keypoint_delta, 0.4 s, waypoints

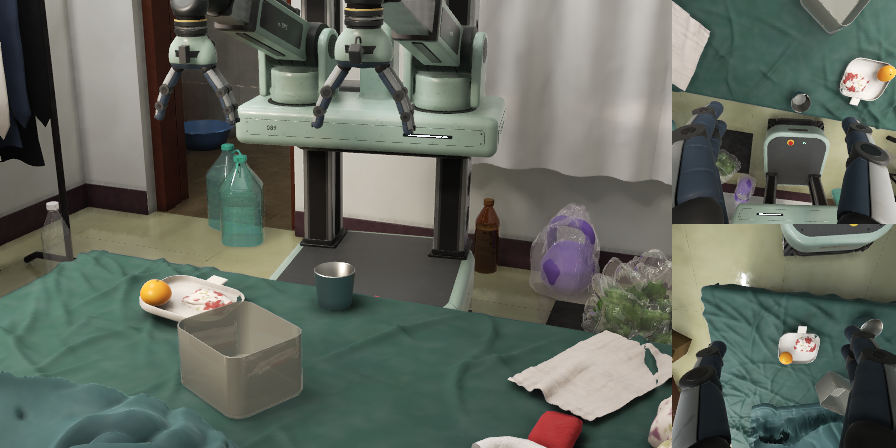R -265 329 1581, 0 100 0, 97 0 -25, 126, tips 0 -75 146, 12 74 147, -12 74 147. L 42 288 1326, 0 100 0, -97 0 25, 126, tips 0 75 145, 12 -74 147, -12 -74 147. Camera 647, 0 33 94, 100 0 0

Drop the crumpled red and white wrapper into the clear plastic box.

R500530500500501500500501500 L500531501
